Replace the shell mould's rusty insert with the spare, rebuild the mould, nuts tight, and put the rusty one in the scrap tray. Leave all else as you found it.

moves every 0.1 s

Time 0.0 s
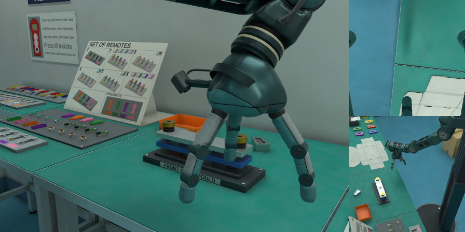C515 R525550348500600500586500551148t500416653i573542653m427542653e477472353

hold
R501500500501499499500t500506500i495497500m505497500
Rt500512500i490494500m510494500
Rt500511500i490494500m510494500
Rt500509500i491495500m509495500
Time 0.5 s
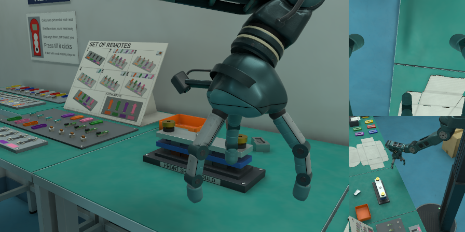C515 R525550348501600501586499551128t500428653i562536653m438536653e477472353

Rt500506500i491495500m509495500
Rt500505500i491495500m509495500
Rt500505500i491495500m509495500
Rt500507500i491495500m509495500
Rt500508500i491495500m509495500
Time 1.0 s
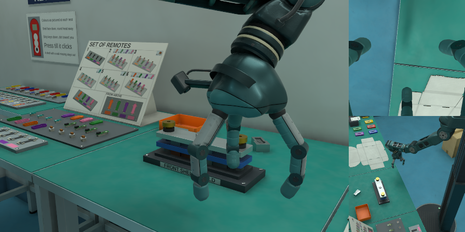C515 R525550348501600501586499551101t500437653i549529653m451529653e477472353

Rt500508500i490494500m510494500
Rt500508500i490494500m510494500
Rt500508500i490494500m510494500
Rt500508500i490494500m510494500
Rt500509500i489494500m511494500
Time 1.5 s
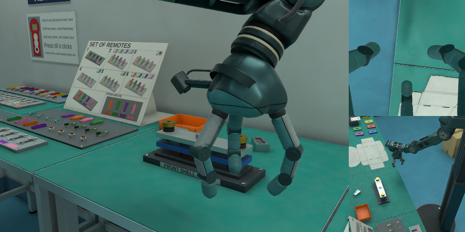C515 R525550348501600501586499551071t500450653i535520653m465520653e477472353

Rt500512500i494496500m506496500
Rt500512500i495497500m505497500
Rt500513500i496498500m504498500
Rt500504499i492496498m508496498
Rt500516494i477487490m523487490
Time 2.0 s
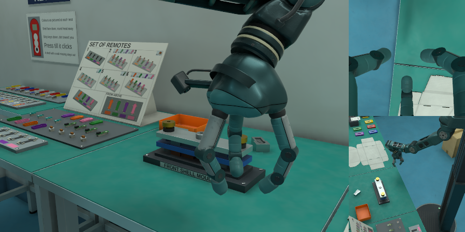C515 R525550348501600501586499551045t500465652i525514652m475514652e477472353

R501499500500500499500t500502499i498499499m502499499
R509494499504496493500t500501501i506504502m494504502
R518488500510491486500
R514485511513485483500
R503485526513480484500
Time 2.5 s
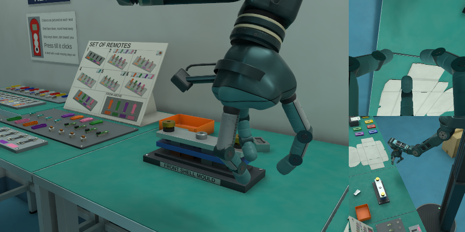C515 R531545352519597516574475563045t500469652i527515652m473515652e469479351

R489490538510479488500
R478496544508481492500
R473500545506483495500
R472501544505483497500
R473501543504483498500
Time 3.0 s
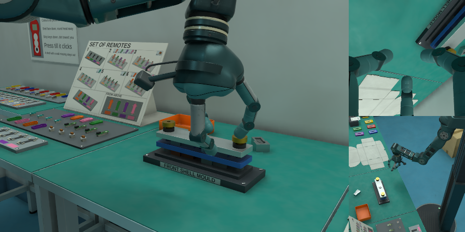C515 R519543375521591535545459579046t500468652i527516652m473516652e452489356

R473501544504483499500
R473500544503484499500
R473500545502484500500
R473501545501483500500
R473501545500483500500
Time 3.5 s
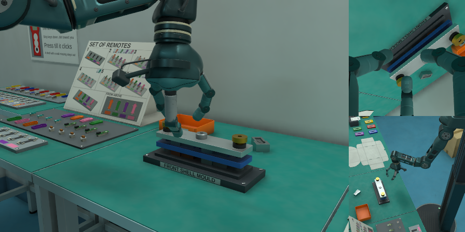C515 R504543400510590543518456588046t500468652i527516652m473516652e443491362

R473500544500484500500
R474500544499484501500
R474500545498483501500
R473499546496483500500
R473499546494483499500
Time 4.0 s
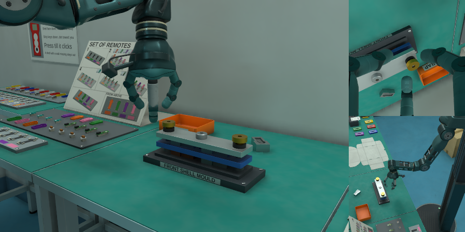C515 R490543424497592539491461592046t500468652i527516652m473516652e442490372

R473500546493484499500
R473500546492484499500
R472499546491483498500
R472499546491483497500
R473499546492484496500
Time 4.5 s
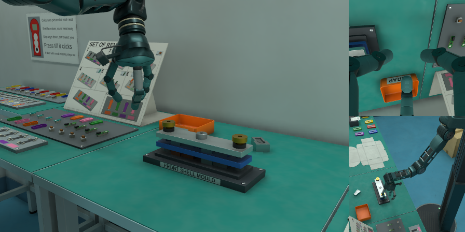C515 R475543449491597521461477589046t500468652i527516652m473516652e442481392

R476500539492487496500
R481500531492489496500
R489500518495494497500
hold
R500500499500500500500
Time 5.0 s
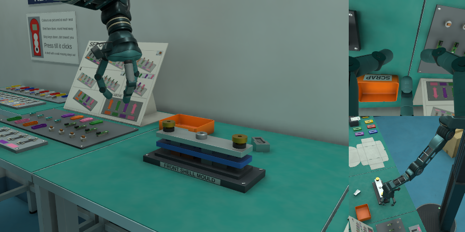C515 R469543460494599511449487585046t500469652i527516652m473516652e440469408

hold
hold
B493500500
B478500500
B464500500
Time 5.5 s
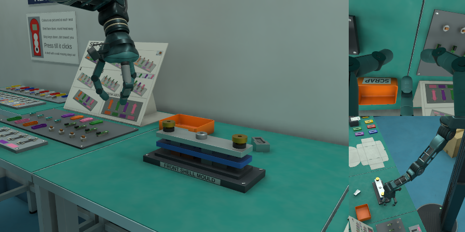C515 R465544457493599510449487585046t500469652i527516652m473516652e437469406

B457500500
B460500500
B472500500
B490500498
B501500490
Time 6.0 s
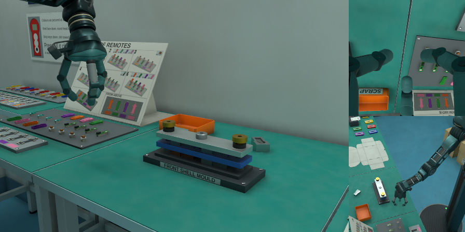C515 R450542448494599512449487585046t500469652i527516652m473516652e422470398

B506500475
R505502501 B507500458
B508500445
B508499436
B509499430
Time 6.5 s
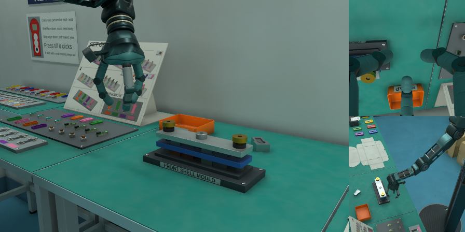C515 R473543438496599512463487592046t500469652i527516652m473516652e436469392

R502501500 B510499429
B510499431
B509499437
B507499447
R497498499 B505500461
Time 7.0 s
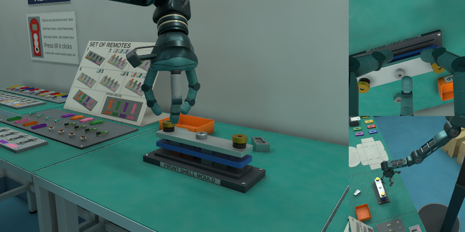C515 R503544413498599513488487598046t500469652i527516652m473516652e454469379

B503500476
B501500490
R499501503
hold
hold
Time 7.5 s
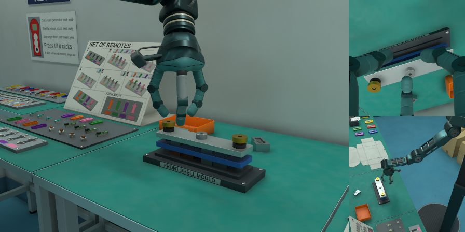C515 R505544411499599513491487599046t500469652i527516652m473516652e457469377

R500499499
hold
hold
hold
hold
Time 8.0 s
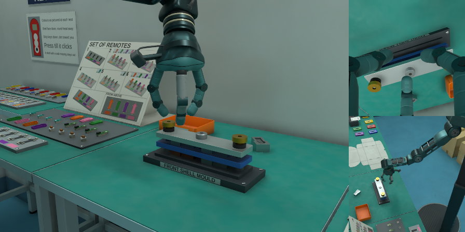C515 R505543411499599513491487599046t500469652i527516652m473516652e457469377

B505500500
B516500502
B532500504
B545500506
B554500507
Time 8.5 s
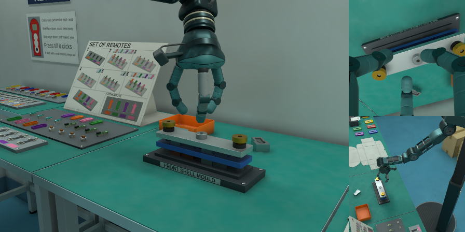C515 R518543413499599513490487599046t500469652i527516652m473516652e468470378

B557500507
B555500507
B547500506
B534500504
B518500502
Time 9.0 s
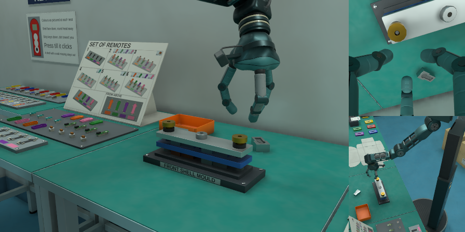C515 R543544418498599513488487598046t500469652i527516652m473516652e494469382

hold
hold
hold
hold
hold
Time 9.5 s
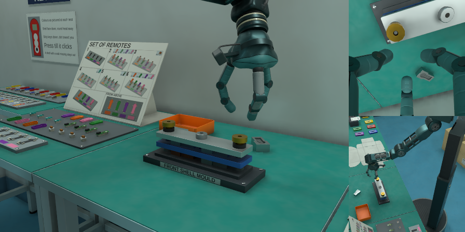C515 R541543418499599513488487598046t500469652i527516652m473516652e495469382

hold
hold
hold
hold
R498500499500510500500
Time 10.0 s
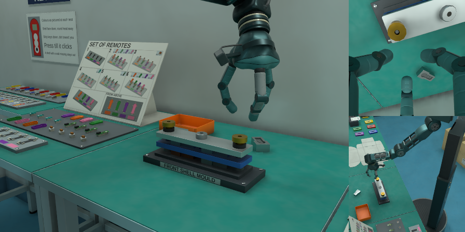C515 R542543417499599513490487599046t500469652i527516652m473516652e495469382

R499501498500522500500
R500502498500532500500
R499502499500537500500
R500501500500539500500
R500501500500540501500
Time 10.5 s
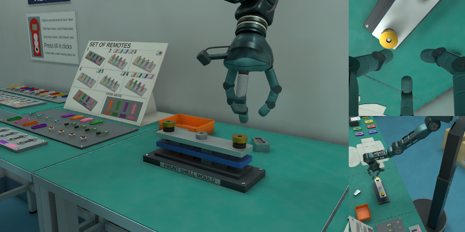C515 R542544417507599511550487586046t500469652i527516652m473516652e499465383

R500500500501541500500
R500501499501541500500
R498502496500541500500
R497501495500541500500
R494502494500540501500
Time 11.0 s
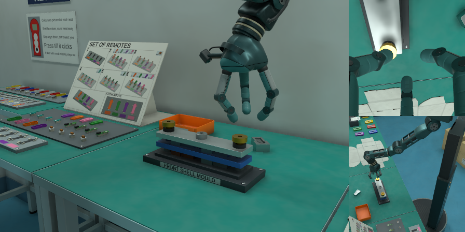C515 R541545416513599504595487528046t500469652i527516652m473516652e501467379

R493501494500540500500
R494501494500540500500
R495502494501541500500
R497502496501541500500
R497502497500540500500
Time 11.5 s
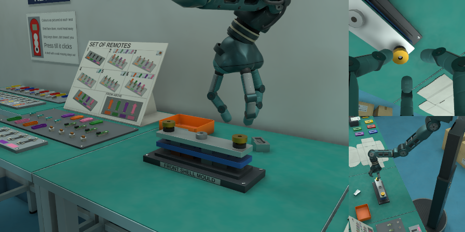C515 R538546413512599495592487462046t500469652i527516652m473516652e494477370

R498501497500540500500
R498502496500541500500
R498502496500541500500
R497502497500540500500
R498501497500540500500
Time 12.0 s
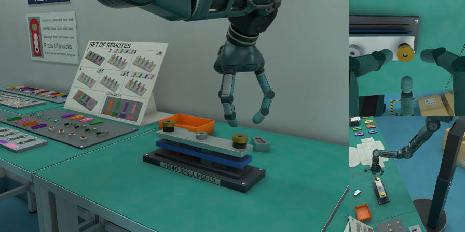C515 R537546411505599488534487407046t500469652i527516652m473516652e487484364

R498503497500539500500
R498510498500531500500
R498518498500521500500
R500521499500511500500
R500520499
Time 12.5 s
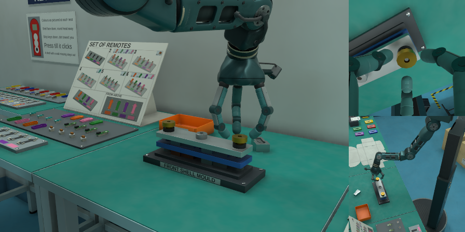C515 R536554410499599487493487401046t500469652i527516652m473516652e482487362

R500512500
hold
hold
hold
R501500500500499500500t500505500i495497500m505497500
R502500500500498500500t500511500i491495500m509495500
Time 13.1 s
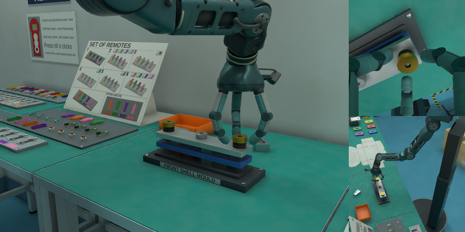C515 R536556410499599487494487401044t500470652i526515652m474515652e483487362

R502500500500498500500t500510497i487493495m513493495
R502500500500497500500t500501500i499499500m501499500
R501499500500496500500t500499501i501501501m501499501
R500499500500492500500t500516494i481489491m517490492
R499500500500475500500t500530484i465480475m534480475
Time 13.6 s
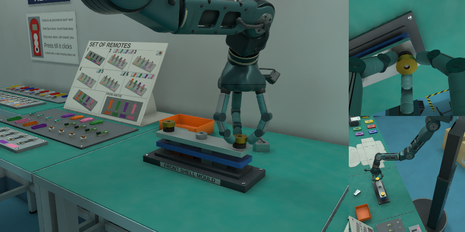C515 R537556410500599487502487401027t500478652i519511652m482510652e484486362

R500500499500457500500t500533479i462478468m537478468
R499499499500448500500t500526485i469482477m532482476
R499499499500446500500t500523487i472484480m530483478
R499499498500445500500t500526485i469482477m533481475
R500499498500445500500t500528483i466481473m536479471
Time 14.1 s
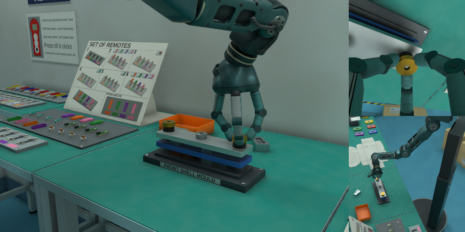C515 R537556410511599493579487440024t500480651i517510651m482510651e492480367

R500499498499446500500t500530482i464480471m537479469
R500499498499446500500i465480471
R501499498499446500500t500529482i465480472m536479470
R501499498500446500500
R501499498500446500500
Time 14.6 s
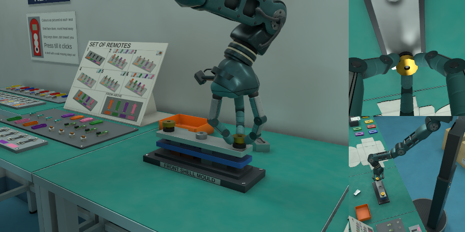C515 R536556410512599505593487534023t500480651i517510651m482510651e498472375

R502499499500446499500
R502499499499446499500
R502499499500446499500
R502499499500446499500
R502499500500446499500
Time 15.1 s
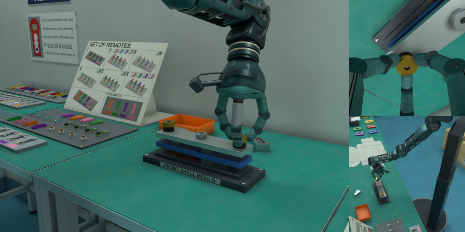C515 R536556410503599513521486597023t500480651i517510651m482510651e493474377

R502499500500446499500i464481471m537479469
R502499500500446499500
R502499501500446499500
R502499501500446500500
R501499501500446500500i464481471
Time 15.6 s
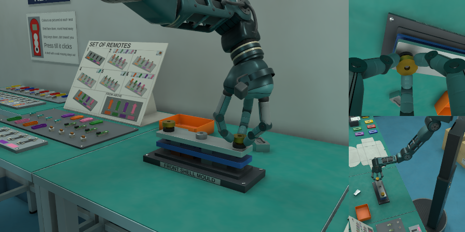C515 R537556410491599509430487570023t500480651i517510651m482510651e484482372

R501499501500446500500i464481471
R501499501500446499500i464481471
R500499501501446499500i464481471
R500499501501446500500i464481471
R500499501500450500500i464481471
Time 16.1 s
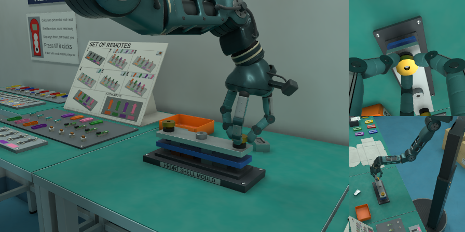C515 R537556410487599497403487479023t500480651i517510651m482510651e479487364

R500499501500468499500i464481471m537478468
Ri464481471
R500499500500498500500i464481471
Ri464481471
Ri464482471
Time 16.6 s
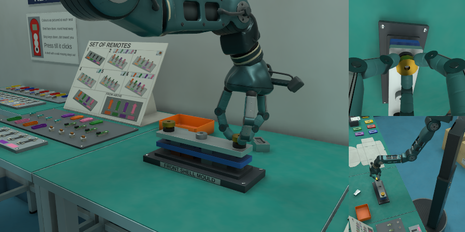C515 R537556410489599494413488452023t500480651i517510651m482510651e478488362

Rt500522488i471485480m530483478
Rt500508497i489495495m511493495
R500499500500501500500t500499500i500500501m500500501
R500499500500503500500t500499500i501500500m499500500
R500500500500508500500t500499499i501500499m499501499
R500501500500525501500t500498499i501501499m499501499
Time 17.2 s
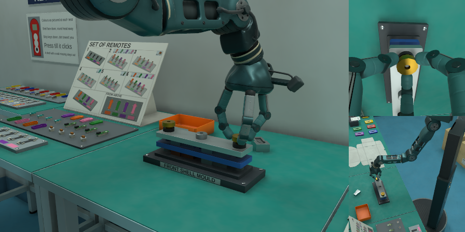C515 R537556410489599495409488461029t500478651i520511652m480512652e478488363

R499501499500542501500t500495500i504502500m496502500
R500500499500551500500t500494501i505503500m494503500
R500500499500553500500i505503501m495503501
R500499499500553500500t500497501
R500500500500553500500
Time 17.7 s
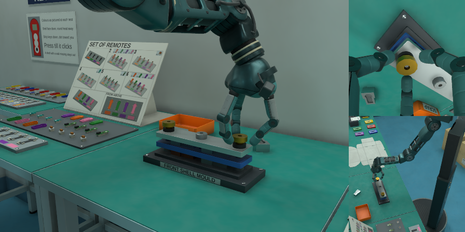C515 R537556410488599506410487542041t500472652i525514652m474515652e481485368

R500500500500553500500
R500500500500553500500
R499500500500553501500
R499500500500552501500
R500499500500552500500
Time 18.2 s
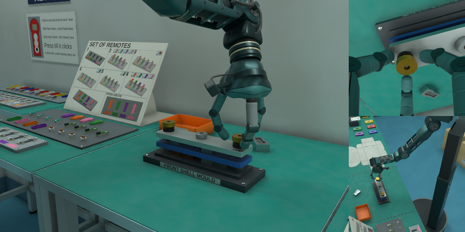C515 R537556410500599514494486599042t500471652i526515652m474515653e489477376

R500499500500552500500
R500499500500553501500
R500500500500553501500
R500500500500552500500
R500500500500552500500
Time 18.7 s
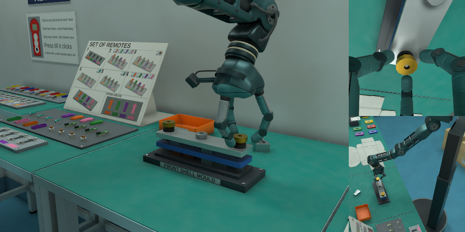C515 R537556410510599509573486567042t500471652i526515652m474515653e497471377

R500499500500553500500
R500500500500553500500
R500500500501553500500
R500500500501553500500
R500500500501552501500
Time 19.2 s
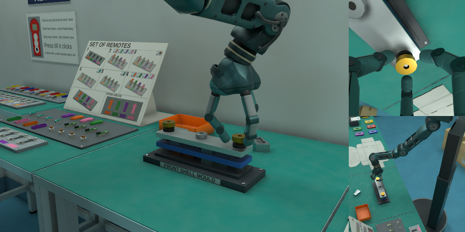C515 R537556410513599496594486468043t500471652i526515652m474515653e495476371

R500500500501552501500
R500500500500553500500
R500500501500553500500
R501500500500552500500
R501500500500552500500
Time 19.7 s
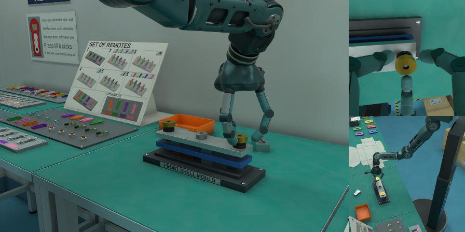C515 R537556410503599487527487405043t500471652i526515652m474515653e487484364

R500500500500552500500
R500500500500553499500
R500500499500553499500
R500500500501549500500
R500500501501531500500
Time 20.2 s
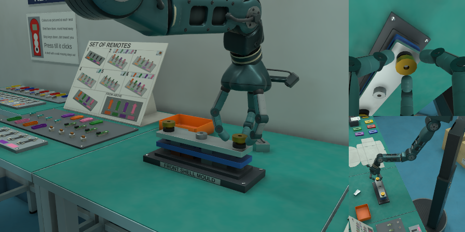C515 R537555410492599490440487421043t500471652i526515652m474515653e480488361

hold
hold
hold
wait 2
R499500499
hold
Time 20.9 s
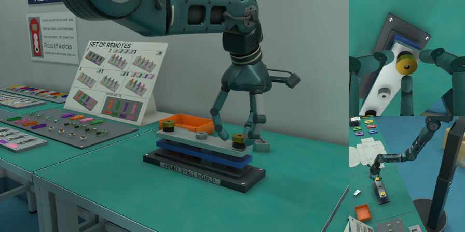C515 R537556410492599490437487423043t500471652i526515652m474515653e479488361

R499500500
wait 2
R500500500500499500500t500502500i498499500m503498500
R500500500500498500500t500504500i496498500m505497500
R500500500500498500500
R501500500500497500500t500504501i496498500m505497500
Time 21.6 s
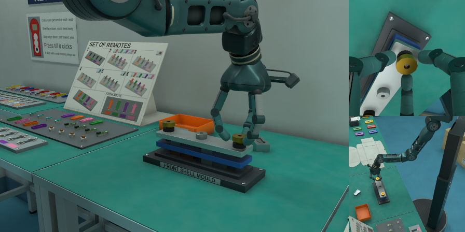C515 R537556410492599490439487422035t500474652i523513652m478513653e479488361

R501500500500496500500t500504501i496498500m504498500
R500500500500492500500t500504500i496498500
R499500499500476500500t500508496i489494495m512493494
R499500500500458500500t500516492i480488488m522487487
R499500500500449500500m520488488
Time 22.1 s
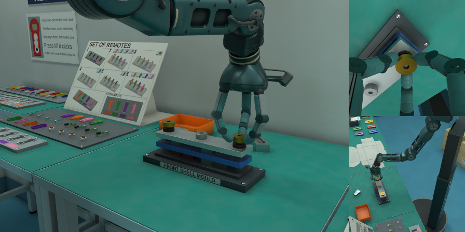C515 R537556410496599487470487405025t500478652i518510651m483510652e481487361

R499499500500448500500t500518491i479488487m521488487
R499499500500448500500t500523487i473484481m527484481
R499499500500447500500t500527484i469482477m531482476
R499499500500447500500t500529482i467480474m533480473
R499498500500448500500t500530482i466480472m535480472
